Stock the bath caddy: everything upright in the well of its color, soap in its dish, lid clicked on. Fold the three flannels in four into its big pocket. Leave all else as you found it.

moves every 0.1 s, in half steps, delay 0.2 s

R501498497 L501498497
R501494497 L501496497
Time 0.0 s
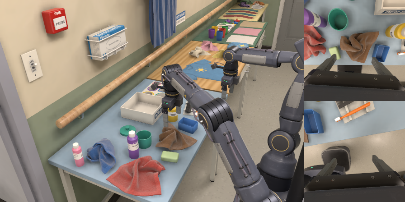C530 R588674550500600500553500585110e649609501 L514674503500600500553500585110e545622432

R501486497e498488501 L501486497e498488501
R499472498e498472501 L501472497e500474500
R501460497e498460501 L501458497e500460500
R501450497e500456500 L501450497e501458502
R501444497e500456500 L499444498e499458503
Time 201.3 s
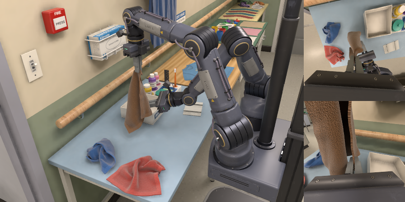C530 R480667526408531525521485597003e576583498 L479617514500600500567499574004e536571462

hold
R504498500 L506498498
R509496501498498496500 L507500497500502500500
R516494502499494492500 L511502495500508500500
R520494502498490490500 L515504494500512500500
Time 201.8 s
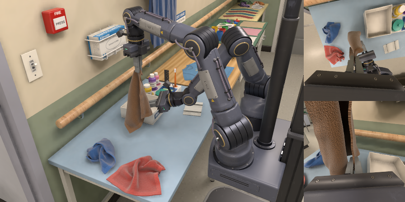C530 R481667526408532524521485597003e576583499 L479617514500600500568499574004e536571462

R528492504499488487500 L520506492498514501500
R534490503498486484500 L523506488500516500500
R538488504496484480500 L527508487500520500500
R543488504495480478500 L529510486500522500500
R545488505497480477500 L529510486500524500500
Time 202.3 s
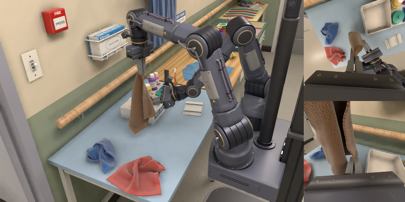C530 R488665527411544514508485599003e584574511 L484619511501600500577499564004e539569456

R545488505497480477500 L529510486500524500500
R545488503497480477500 L528510484500526500500
R545488505497480477500 L529510486501526502500
R545488505497480477500 L529510486500526500500
R547486504497480477500 L529510486498524501500
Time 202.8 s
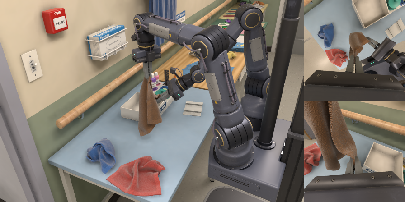C530 R499662528421561498488488599003e597567532 L490623508500600500589500545004e542567449

R545486505497480477500 L528510484498524501500
R545486505497480477500 L530510483500524500500
R547486504499480477500 L528510484500524500500
R546486503500480478500 L528512484500524500500
R546486501502480480500 L530514483500526500500
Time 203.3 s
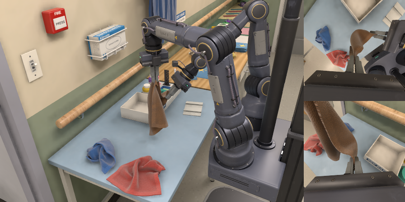C530 R511659530437576484469494595003e609567550 L497626504500600500597500525004e544567441

R546488501504480479500 L530516483500526500500
R545488499507480480500 L530518483500524500500
R542488498510482481500 L530518483500524500500
R544488497512480482500 L532520483500524500500
R544488497513480484500 L534522482500524500500
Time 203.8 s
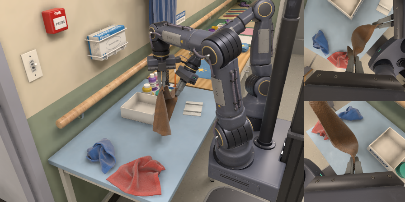C530 R522656530455587479453497588003e617567554 L505630500500600500600500504004e547567434

R544488497513480484500 L534522482500524500500
R544488497515478483500 L533522485500526500500
R542488498515478483500 L532522483500526500500
R542488498515480483500 L532522483500524500500
R544488497515480483500 L532522483500524500500
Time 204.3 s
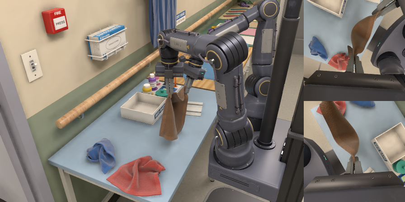C530 R533653530472594483437495577003e621567554 L513637496500600500598500482004e549567427

R545488499513478484500 L532522483500524500500
R543488500513478484500 L534524482500526500500
R543486500515480483500 L532522483500524500500
R539488499513482484500 L528520484499522498500
R536488498512482487500 L527518487499520498500
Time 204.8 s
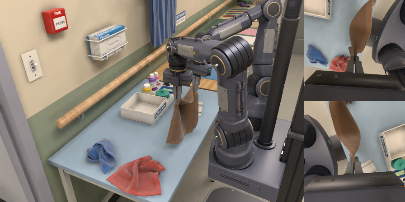C530 R544650530488599492423496564003e623567553 L520643491499600500592500461004e550569421

R530492499511484489500 L524516490500518500500
R525492498509488490500 L520512490500514500500
R519494499505492491500 L514508492500510500500
R513496499502494495500 L508504494500508500500
L506502498
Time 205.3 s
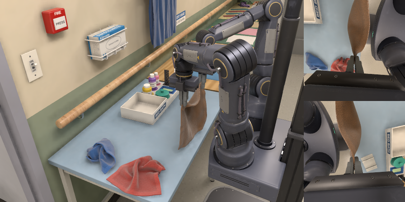C530 R551648529499600499416499554003e623567553 L526647489500600499586500449004e551570418

hold
hold
hold
hold
hold
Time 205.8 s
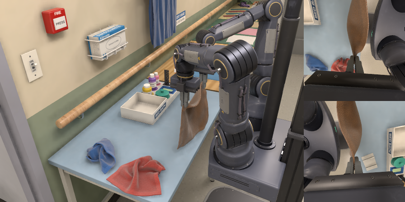C530 R552648529500600499415500553003e623567553 L526647488500600499585500447004e551570417

hold
hold
hold
hold
hold
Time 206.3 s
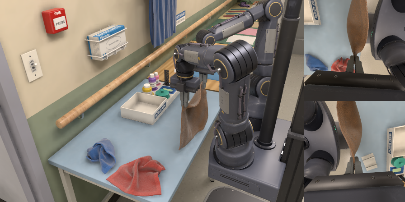C530 R552648529500600499415500553003e623567553 L526647488500600499585500447004e551570417

hold
hold
hold
hold
hold
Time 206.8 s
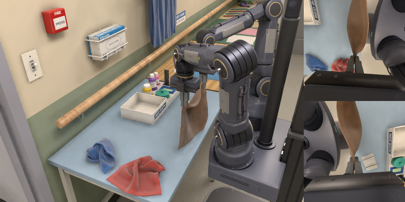C530 R552648529500600499415500553003e623567553 L526647488500600499585500447004e551570417

hold
hold
hold
hold
hold
